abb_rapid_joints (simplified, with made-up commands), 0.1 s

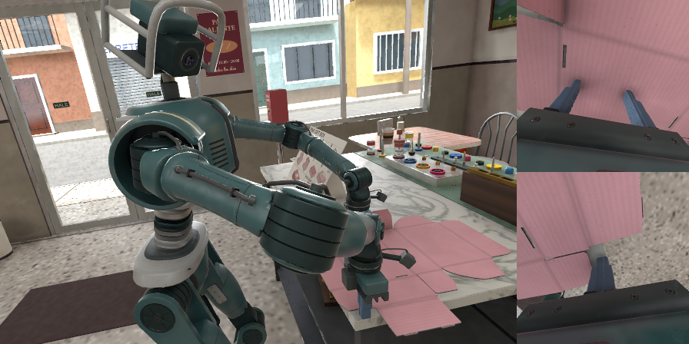R joints 82 45 -113 103 -103 63 -126, 419 -208 12, 0 1 -100, 13 -99 -1, 0. L joints 75 17 -101 77 -101 72 -109, 488 59 15, 1 0 -100, 14 -99 0, 74. Torso joints 445. Base. Camera 245 -745 530, -4 95 -30, 99 1 -11
T_ROB_R: MoveAbsJ [81.7,45.2,-113.2,102.8,-103.0,62.5,-125.6], v10, fine, tool0;
T_ROB_R: g_MoveTo 0.0;
T_ROB_L: MoveAbsJ [75.2,17.2,-101.2,76.7,-100.9,71.7,-109.1], v10, fine, tool0;
T_ROB_L: g_MoveTo 73.9;
Set_torso [444.6];
Set_base [0.0,0.0,0.0];

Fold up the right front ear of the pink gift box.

T_ROB_R: MoveAbsJ [81.4,44.2,-113.1,102.6,-102.9,62.7,-124.8], v40, fine, tool0;
T_ROB_R: g_MoveTo 0.2;
T_ROB_L: MoveAbsJ [74.2,17.3,-101.5,75.9,-101.1,70.5,-109.8], v60, fine, tool0;
T_ROB_L: g_MoveTo 74.0;
Set_torso [443.4];
Set_base [0.0,0.1,0.0];
